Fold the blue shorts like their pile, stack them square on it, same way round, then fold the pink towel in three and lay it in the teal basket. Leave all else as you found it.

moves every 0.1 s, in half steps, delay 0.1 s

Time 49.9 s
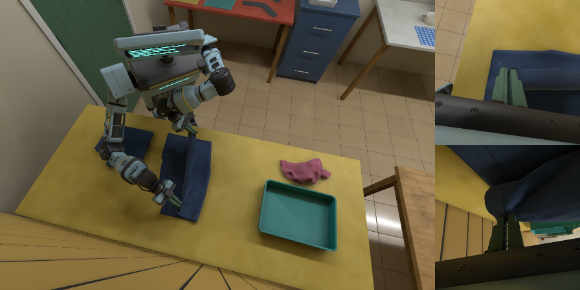C562 R459756305562569463542510590004e367743370 L471743401560579485476500403003e508669422

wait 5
R503500500 L502500501
R507500500 L504500501 B499499499
R512500501 L509500502 B498497498
R514500501 L513500502 B498496497
R520500500 L516500502500498500500 B497495496
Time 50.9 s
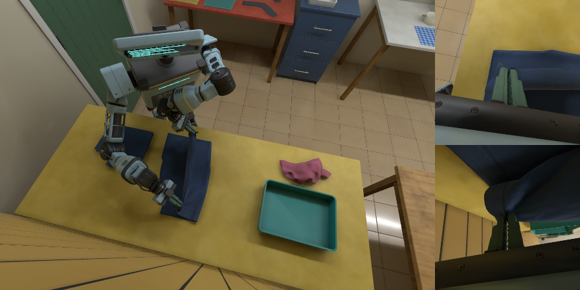C562 R460756305562569463543510590004e367743370 L472743401560579485475500403003e508669422

R527500500500498500500 L520500503 B496494495
R532500501 L523500502500498500500 B495492495
R533498502499498502500 L525498503500496500500 B495491495
R536500502499498502500 L528500503 B494491494
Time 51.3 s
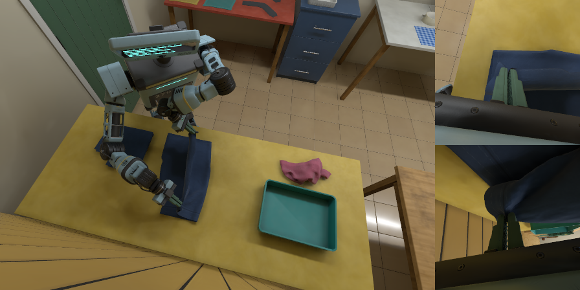C562 R460756305562569463543510590004e368743370 L472743401560579485476500403003e508669423

R542500501498496499500 L532500504500496500500 B493490492
R546500502 L535500506 B493489492
R548498503500498500500 L536498504500496500500 B493488492
R550498502500496500500 L539500504 B492488491
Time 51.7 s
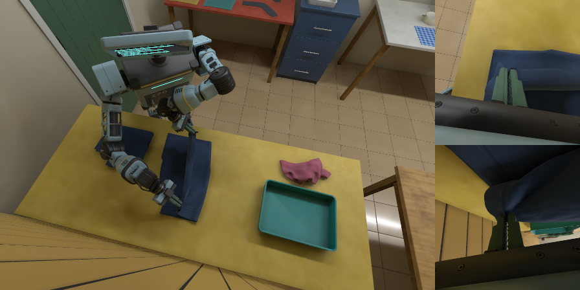C562 R460756305562569463543510590004e368742371 L472743401559579485476499403003e508668424

R553500502 L542500504501496498500 B492487491
R555500503500496500500 L541498505501496498500 B492487491
R555500503 L542500506500496500500 B491487490
R555500503499496502500 L544500505500496500500e533490519 B491486490
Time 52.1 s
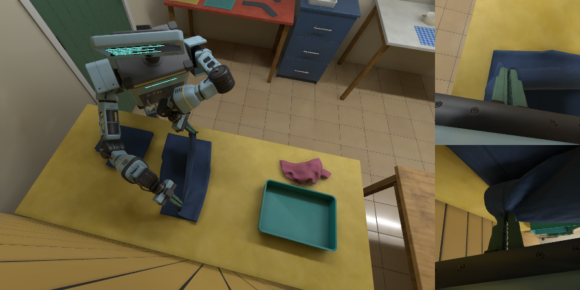C562 R460756305562569463542510590004e368739372 L472743401560579485476500403003e507668425

R558500505497496500500 L544500505500496500500 B491486490
R558498503498496499500 L542500504500496500500 B491486490
R555500503 L544500505500496500500 B491486490
R555498503500496500500 L542498506500496500500 B492487491
